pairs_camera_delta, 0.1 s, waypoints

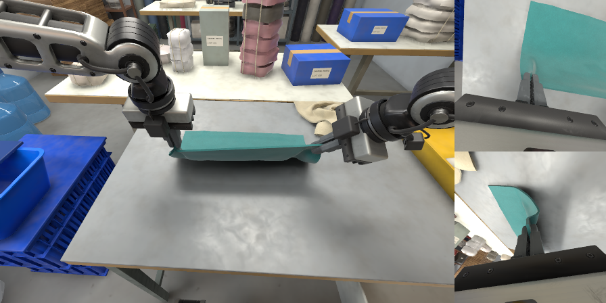R 204 -9 439, -36 28 89, -3 95 -32, 3. L -116 -23 433, 2 51 86, 100 3 -4, 3. Base. Head 3 46. Camera 1164, 0 -70 -72

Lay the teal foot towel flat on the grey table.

R: position x=-2 y=+45 z=-5 rotation rx=-1.0 ry=+0.2 rz=-0.1 grip=-3 | L: position x=-4 y=+47 z=-4 rotation rx=-3.3 ry=-0.4 rz=+0.4 grip=-1 | base forward=+0 left=+0 turn_left=+0.0 | head pan=-0.1 tilt=+0.0
